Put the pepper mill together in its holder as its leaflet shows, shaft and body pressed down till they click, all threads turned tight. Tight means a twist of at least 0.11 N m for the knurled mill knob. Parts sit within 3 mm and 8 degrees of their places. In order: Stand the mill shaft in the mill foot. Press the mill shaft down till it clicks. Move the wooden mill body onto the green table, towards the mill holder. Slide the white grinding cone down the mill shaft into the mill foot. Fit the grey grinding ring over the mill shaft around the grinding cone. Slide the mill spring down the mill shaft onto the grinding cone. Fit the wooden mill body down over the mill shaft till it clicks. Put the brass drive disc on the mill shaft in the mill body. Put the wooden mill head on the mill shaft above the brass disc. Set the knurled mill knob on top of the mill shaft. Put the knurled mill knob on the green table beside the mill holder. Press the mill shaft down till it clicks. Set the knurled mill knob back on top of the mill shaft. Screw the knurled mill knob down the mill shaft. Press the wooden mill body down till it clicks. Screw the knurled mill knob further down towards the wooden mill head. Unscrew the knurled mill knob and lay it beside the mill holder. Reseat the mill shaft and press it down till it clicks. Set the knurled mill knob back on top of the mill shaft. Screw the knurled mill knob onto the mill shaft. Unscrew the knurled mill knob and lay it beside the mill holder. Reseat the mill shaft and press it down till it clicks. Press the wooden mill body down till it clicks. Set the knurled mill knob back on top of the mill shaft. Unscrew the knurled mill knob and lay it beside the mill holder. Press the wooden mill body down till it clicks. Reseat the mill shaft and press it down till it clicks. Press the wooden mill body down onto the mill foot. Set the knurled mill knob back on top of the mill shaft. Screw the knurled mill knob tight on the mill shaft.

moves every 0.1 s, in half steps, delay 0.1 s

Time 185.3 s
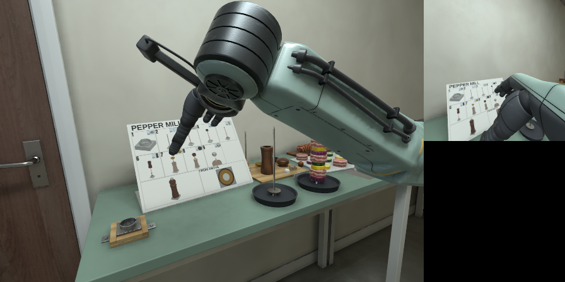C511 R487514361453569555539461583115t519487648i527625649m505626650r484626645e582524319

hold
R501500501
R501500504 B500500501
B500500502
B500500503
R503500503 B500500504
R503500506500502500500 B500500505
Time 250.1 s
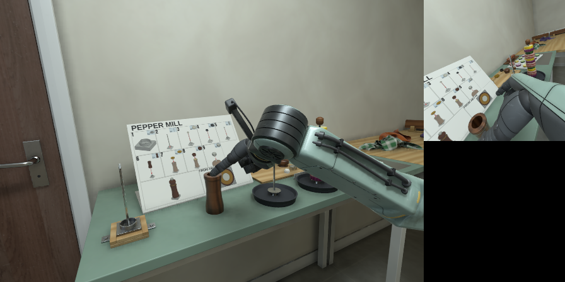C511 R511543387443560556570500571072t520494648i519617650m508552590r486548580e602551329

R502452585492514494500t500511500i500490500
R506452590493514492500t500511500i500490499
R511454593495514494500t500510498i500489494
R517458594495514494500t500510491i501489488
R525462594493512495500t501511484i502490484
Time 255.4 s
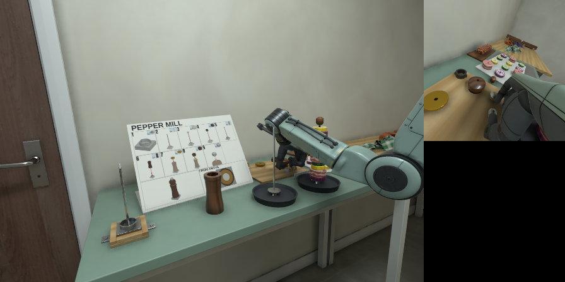C511 R576574457489597524591500542015t522532629i523581631m508552590r487548580e601546359

R498500501497512500500
R497500500496512498500
R499502498496512498500
R500502500497514500500
R500500500497514500500
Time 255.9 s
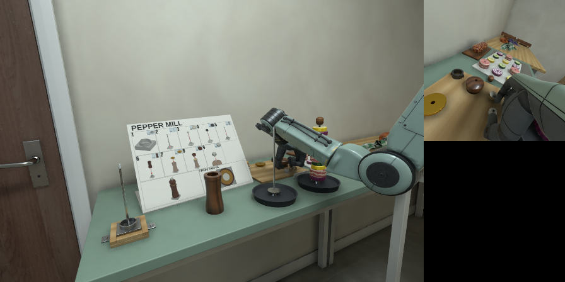C511 R575575457492597522595500532015t522532629i523581631m508552590r487548580e598544363

R500500500496514498500
R498502501496512498500
R497508500497510500500
R500514500500506500500
R500516500
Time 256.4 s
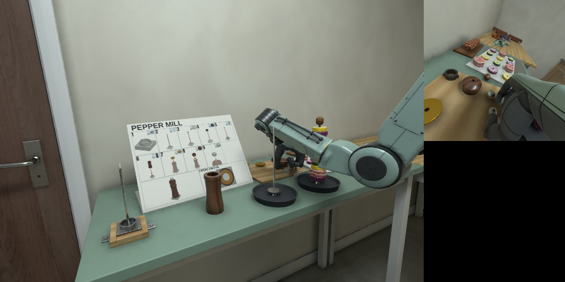C511 R575576457496598521598500521015t522532629i523581631m508552590r487548580e596543366

R500514500
R500514500
R500514500
hold
hold
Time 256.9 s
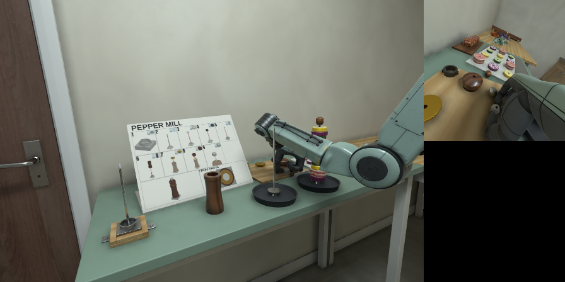C511 R575580457496598521598500520015t522532629i523581631m508552590r487548580e596543365

hold
Rt500503500i501496500
Rt500504500i501495500
Rt500504500i501495500
Rt500503500i501495500
Ri500495500
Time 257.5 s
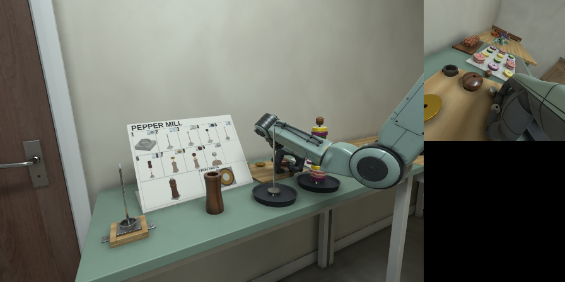C511 R575580457496598521598500520009t522536629i524576631m508552590r487548580e596543365

Rt500497499i500499499
Rt500500498i500498498m500500498r500500498
Rt500502498m500499496r500500496
R500492500t500504499i500497499
R500474500m500500496r500500496
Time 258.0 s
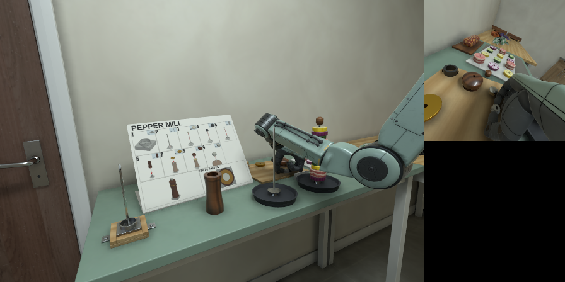C511 R575580457496598521598500520008t522536628i524574630m508552588r487548578e596543365

R501456504500496500500m500500496r500500497
R500448513500490500500i500497499m500500496r500500497
R501440523500482500500t500503499m500500496r500500497
R505434533500474500500i501496499m500500496r500501497
R500432537500468500500r500501497
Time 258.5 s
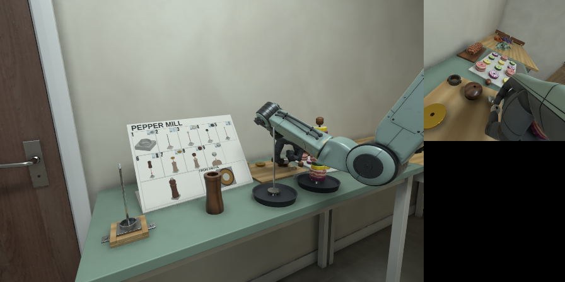C511 R575566461493598520595500531007t522537628i524573630m508552581r487548572e595541369

R490434532503464500500m500501498
R477438520503464500500t501503499r500501498
R464444507501464502500
R446450496501464502500
R435456485501464502500
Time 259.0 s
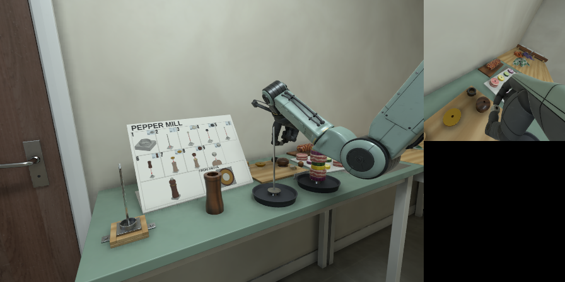C511 R571550467487598518581500558007t522537628i524573630m508553578r487550569e594539372

R425462474501464502500
R418466465501464502500
R414470458501468502500
R413472451500470500500
R415474447500472500500
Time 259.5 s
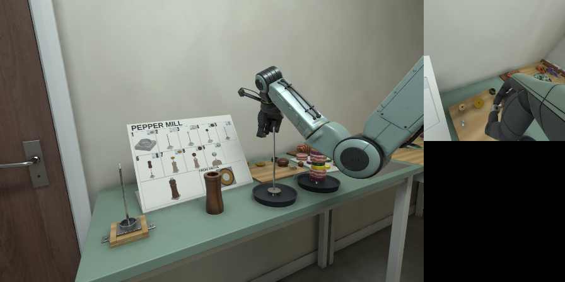C511 R549540458481597514557500582007t523537628i524573630m508553578r487550569e588538370

R416476445498474501500
R415478444498474501500
R415480441498476501500
R417480440498476501500
R417480440500476500500
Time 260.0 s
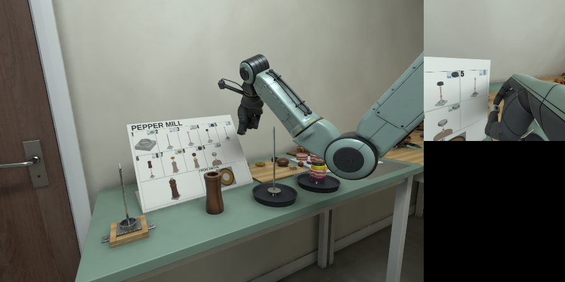C511 R525533442479597508535500594007t523537628i524573630m508553578r487550569e579536366

R418482438500478500500
R420482437498478501500
R420480437498478501500
R420482437498480501500
R420482437498480501500
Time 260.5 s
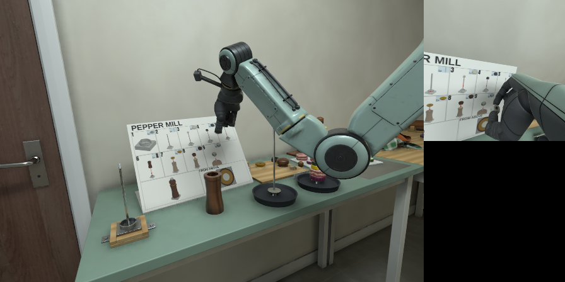C511 R500527423478598503512500599007t523537628i524573630m508553578r487550569e566531359

R420484437500478500500
R418484435500478500500
R418484435498480501500
R418484435498480501500
R421486436500480500500
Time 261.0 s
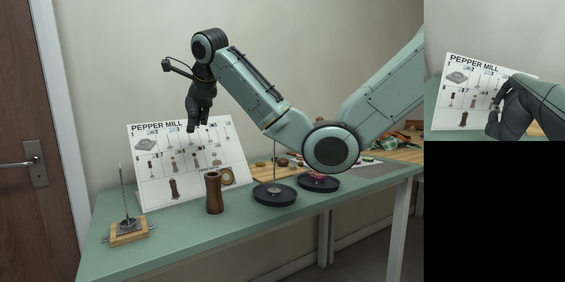C511 R477523405478598498492500600007t523537628i524573630m508553578r487550569e555525353

R420488434501480502500
R420490434500482503500
R422494433498482501500
R423498432500482500500
R427508433500486500500
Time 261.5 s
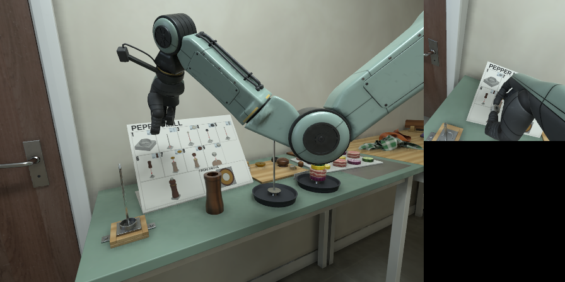C511 R457520388480598495476500597007t523537628i524573630m508553578r487550569e546518346

R437522438498492501500
R451534449498496501500
R470540465501498502500
R484540482501498502500
R493532492
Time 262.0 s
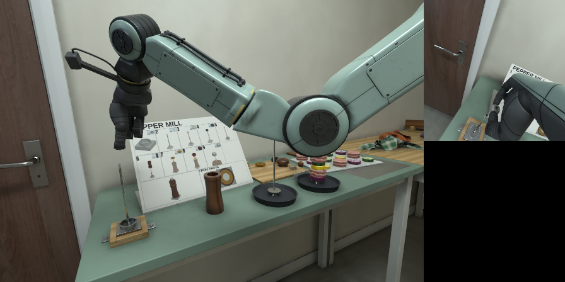C511 R441528372481598494468500595007t523537628i524573630m508553578r487550569e541514338

R499520498
R501508502
R501502502
hold
hold
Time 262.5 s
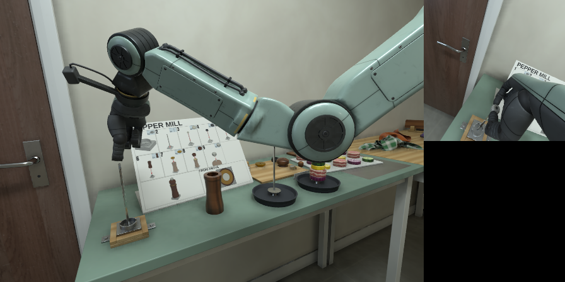C511 R441532371480598493468500595007t523537628i524573630m508553578r487550569e542515338

hold
R500506503
R497514505
R497516503
R498512501
R500510500
R501510502
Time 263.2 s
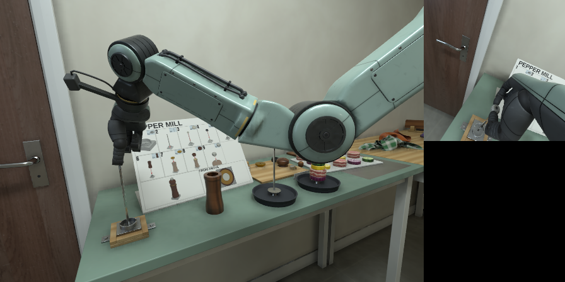C511 R440535372480598493468500595007t523537628i524573630m508553578r487550569e543516338

hold
hold
hold
R500510500498500507500
R502520499496500514500
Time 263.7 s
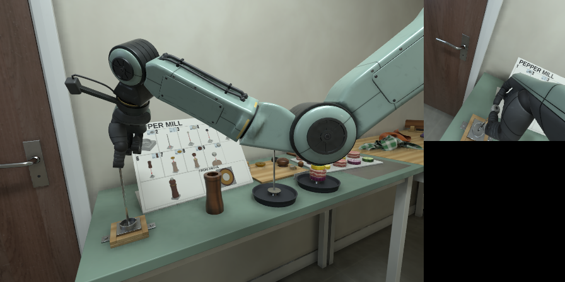C511 R440536372480598493468500595007t523537628i524573630m508553578r487550569e544517339

R502524499493500516500
R500524500493500519500
R501526502494500518500
R500526500494500518500
R500526500493500519500
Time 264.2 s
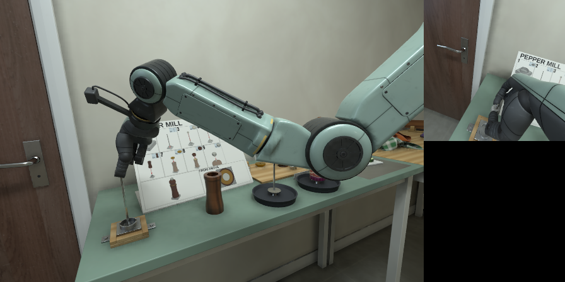C511 R440542372466593488468500595007t523537628i524573630m508553578r487550569e551525339

R501530502494500518500
R501534502494500518500
R500542500495500515500
R500560500498500510500
R500576500
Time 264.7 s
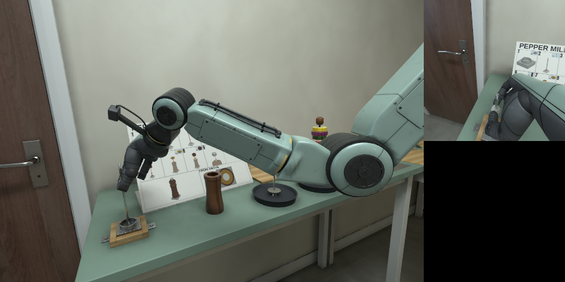C511 R439551372451586483468500595007t523537628i524573630m508553578r487550569e561532339

R500576500
R500568500
R502552499
R502538499
R502524499t501502500i500498499r500501501
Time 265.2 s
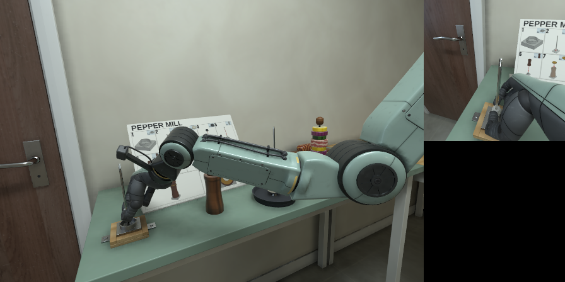C511 R439571371450585483467500595006t523537628i524572630m508553578r487550569e565536339

R500516500m500500502r500500502
R500508500r500500503
Rm500500503
hold
hold
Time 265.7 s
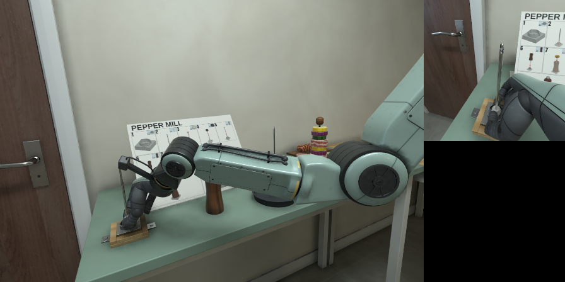C511 R439574371450585483468500595007t523537629i524572630m508553580r487550572e566536339

Rt500501500i500499500
Rt500499500i500499500m500500499
Ri500501500
Rt500499500
Rt500499500i500501500
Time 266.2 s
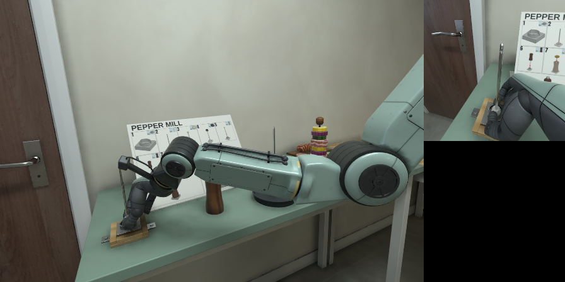C511 R439574371450585483468500595008t523536629i524573631m508553581r487550572e566536339

Rt500498500i500502500
Rt500495500i499506500
Ri499507500m500500504r500499504
Rt499498500m500500506r500498505
Rm500500507r500499506
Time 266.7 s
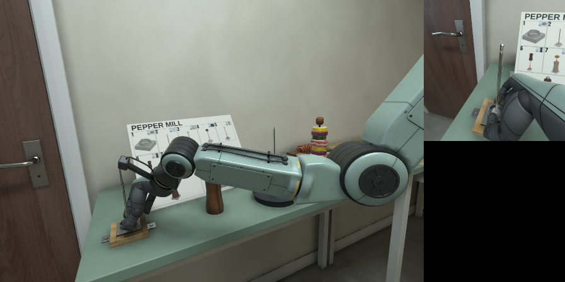C511 R439574371450585483468500595016t523531629i523580631m508553583r487550574e566536339

R504492502r500499504
R507476502m500500503
R514462504
R523456509
R528458511
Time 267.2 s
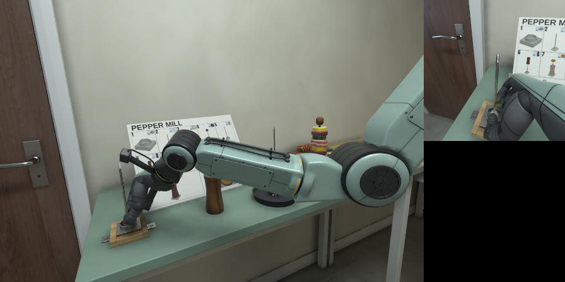C511 R441568372450585483468499595016t522532629i523581631m508553589r487548579e568537339

R526462509
R521470506499500498500
R514478504
R508488503
hold
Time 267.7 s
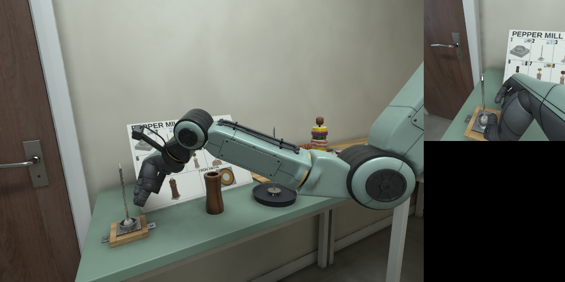C511 R447559374450585483468500595016t522532629i523581631m508553589r487548579e570538339

hold
hold
R500498500
Re497506500
R500498500e496516501
Re491522502
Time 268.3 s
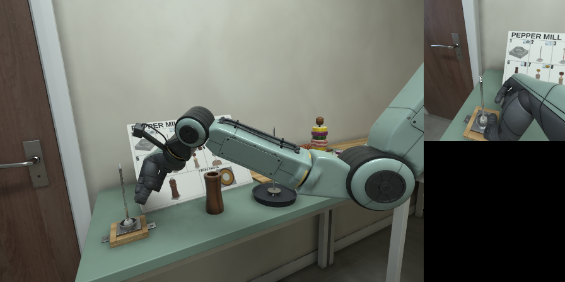C511 R448559374450585483468500595016t522532629i523581631m508553589r487548579e569540340

Re489526502
Re489528502
Re489528502
Re489526502
Re489522502
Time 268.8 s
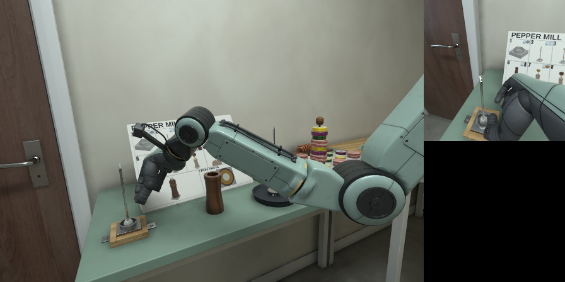C511 R448559374450585483468500595016t522532629i523581631m508553589r487548579e567548340

R497500500e491518502
R498502501e494512502
R500502500
hold
hold
hold
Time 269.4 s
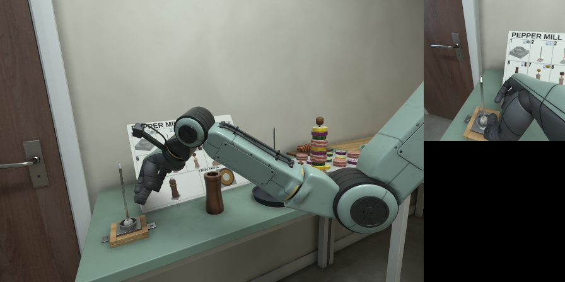C511 R447559374450585483468500595016t522532629i523581631m508553589r487548579e565550341

Rt500500501i500501502
Rt500494509i498509511
Rt500479518i496525518
Rt499466518i497533515
Rt499468511i499533506
Rt498475501
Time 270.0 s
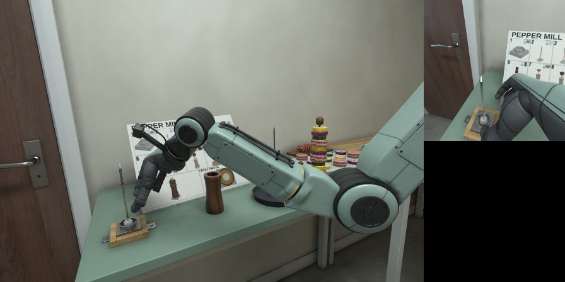C511 R447559374450585483468500595066t521500649i519617650m508553589r487548579e565550341

Rt498488498
Rt498494498i500502500
hold
Rt500499500
hold
